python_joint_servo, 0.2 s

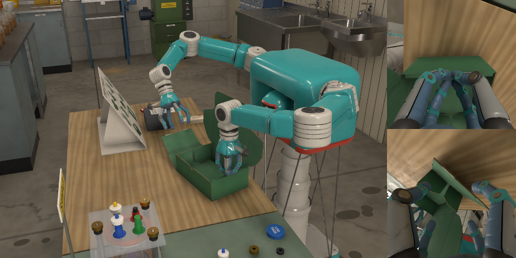R joints 94 63 -91 96 -46 56 28, 477 -149 138, -9 57 -81, -99 -14 1, 86, tips 0 -50 124, 49 0 123, 0 50 123, -50 0 123. L joints 87 59 -79 115 -87 82 128, 416 195 93, 1 1 -100, 58 81 2, 5, tips 0 9 123, 10 0 123, 0 -9 123, -9 0 124. Torso joints 375. Base. Camera 911 1197 777, -32 -85 -43, -93 37 -3
right.servo_j([1.639, 1.104, -1.593, 1.679, -0.804, 0.973, 0.494])
right.gripper.move(0.086)
right.move_thumb(0.000, -0.050, 0.124)
right.move_index(0.049, 0.000, 0.123)
right.move_middle(0.000, 0.050, 0.123)
right.move_ring(-0.050, 0.000, 0.123)
left.servo_j([1.514, 1.034, -1.372, 2.013, -1.520, 1.437, 2.237])
left.gripper.move(0.005)
left.move_thumb(0.000, 0.009, 0.123)
left.move_index(0.010, 0.000, 0.123)
left.move_middle(0.000, -0.009, 0.123)
left.move_ring(-0.009, 0.000, 0.124)
torso.move(0.375)
base.move(0.000, 0.000, 0.000)

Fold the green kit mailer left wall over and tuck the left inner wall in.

right.servo_j([1.644, 1.151, -1.645, 1.639, -0.737, 1.004, 0.635])
right.gripper.move(0.085)
right.move_index(0.050, 0.000, 0.123)
left.servo_j([1.500, 1.026, -1.383, 2.016, -1.536, 1.421, 2.245])
left.move_thumb(0.000, 0.010, 0.123)
left.move_index(0.023, 0.000, 0.129)
left.move_middle(0.000, -0.009, 0.122)
left.move_ring(-0.009, 0.000, 0.123)
